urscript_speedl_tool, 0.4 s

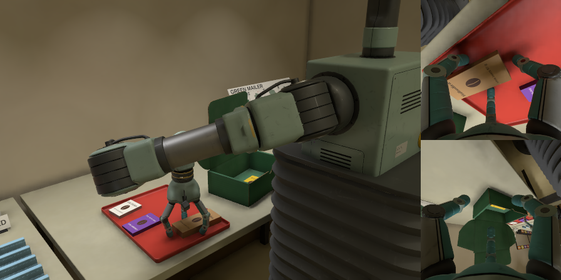R 370 418 1203, -48 88 -2, -52 -30 -80, 84, tips 0 -50 147, 43 25 146, -43 25 147. L -86 569 886, 0 100 0, -80 0 -60, 86, tips 0 51 146, 45 -25 146, -44 -25 146. Base. Camera 1367, -1 33 94, 100 3 0

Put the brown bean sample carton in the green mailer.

speedl(in_tool([0.001, 0.000, -0.001, 0.00, 0.00, 0.00]), a=5) # right
rq_move(104) # right
set_thumb([0.000, 0.000, 0.000]) # right
set_index([0.000, 0.000, 0.000]) # right
set_middle([0.000, 0.000, 0.000]) # right
speedl(in_tool([0.000, 0.000, 0.000, 0.00, 0.00, 0.00]), a=5) # left
rq_move(141) # left
set_thumb([0.000, -0.030, 0.000]) # left
set_index([-0.027, 0.016, 0.000]) # left
set_middle([0.029, 0.017, 0.000]) # left
set_base([0.000, 0.000, 0.000])
